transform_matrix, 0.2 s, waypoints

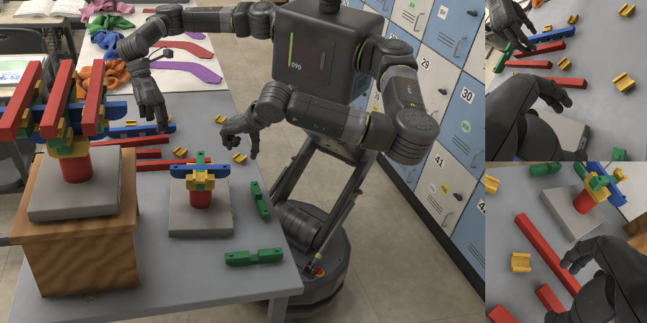R 461 -270 912, 0 0 -100, 30 95 0, 58, tips 15 11 125, 24 83 126, 6 83 125, -10 40 66, -21 39 60. L 422 33 943, -9 1 -100, -2 100 1, 57, tips 15 -11 124, 24 -83 126, 7 -83 126, -10 -40 66, -21 -39 59. Base. Camera 1124 593 1571, -63 -50 -60, -65 76 5
right matrix: -0.953 0.302 0.003 0.461 0.302 0.953 -0.001 -0.270 -0.003 0.000 -1.000 0.912; gripper: 0.058; thumb: 0.015 0.011 0.125; index: 0.024 0.083 0.126; middle: 0.006 0.083 0.125; ring: -0.010 0.040 0.066; little: -0.021 0.039 0.060
left matrix: -0.996 -0.023 -0.086 0.422 -0.024 1.000 0.005 0.033 0.086 0.007 -0.996 0.943; gripper: 0.057; thumb: 0.015 -0.011 0.124; index: 0.024 -0.083 0.126; middle: 0.007 -0.083 0.126; ring: -0.010 -0.040 0.066; little: -0.021 -0.039 0.059
base: 0.000 0.000 0.000

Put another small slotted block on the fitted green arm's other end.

right matrix: -0.953 0.302 0.003 0.461 0.302 0.953 -0.001 -0.271 -0.003 0.000 -1.000 0.912
left matrix: -0.992 -0.076 -0.099 0.402 -0.075 0.997 -0.008 -0.023 0.100 -0.001 -0.995 0.931; gripper: 0.058; thumb: 0.016 -0.010 0.124; middle: 0.006 -0.083 0.126
base: 0.000 0.000 0.001
